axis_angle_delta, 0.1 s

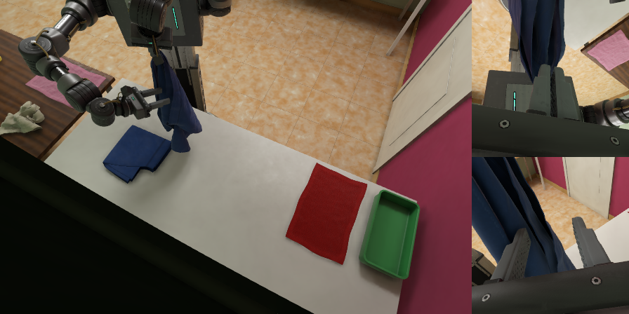R 529 59 533, -55 79 -27, 82 57 0, 50. L 476 64 682, -38 -22 -90, 8 -98 21, 3. Base. Camera 1158 307 1272, -45 2 -89, 2 100 1

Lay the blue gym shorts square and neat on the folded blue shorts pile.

right position: -0.5 0.6 -0.2
left position: 0.0 0.0 0.1; rotation: 0.17 0.70 -0.69 0.1; gripper: 0.2
base: 0.0 0.0 0.0
